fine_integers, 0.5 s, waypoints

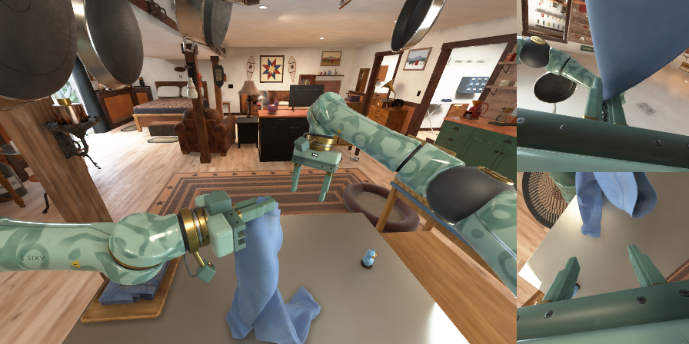R 524 -162 1342, -19 15 -97, 58 82 1, 68. L 391 -36 1410, 46 -89 -4, 89 46 -4, 4. Base. Head -3 29. Camera 108 -5 1633, 88 -5 -48, -5 -100 0
52368,-16217,134164,-8776,-27750,-1287,6816,39057,-3643,141014,8455,14547,-8659,370,0,0,0,-518,4979

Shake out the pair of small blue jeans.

52454,-10383,133438,-5308,-29553,-531,6516,38496,-4110,140040,8865,14328,-9005,35,14,-11,0,-524,4987
